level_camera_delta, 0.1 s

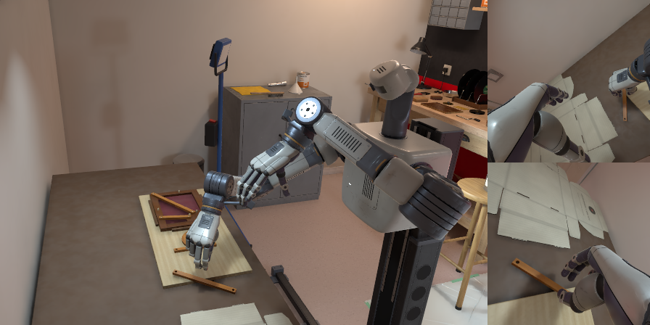R -78 723 1009, -8 100 2, -28 0 -96, 20, tips 16 29 124, 24 64 125, 7 65 126, -10 41 66, -22 39 59. L 69 458 914, 0 100 0, 94 0 34, 96, tips 15 12 123, 21 -106 124, 4 -106 125, -13 -107 122, -28 -104 102. Base. Camera 1651, 2 38 92, 100 -4 0

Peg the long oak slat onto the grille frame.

R505511490500501500501t500500500i500500500m500501500r500500500l500500499 L500500501 B500500500
